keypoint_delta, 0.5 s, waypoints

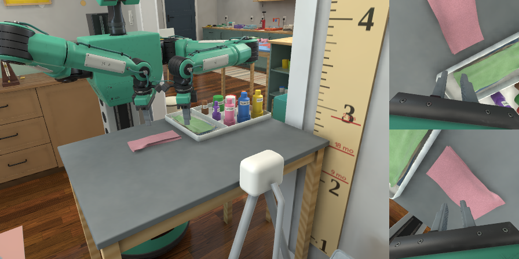R -196 409 1014, 4 99 13, -10 13 -99, 25. L -47 406 999, 4 99 13, 9 -13 99, 27. Base. Camera 489, -2 41 91, 100 5 0

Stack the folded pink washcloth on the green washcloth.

R486499442471503495505500488 L483500495468503495504500488 B500500500
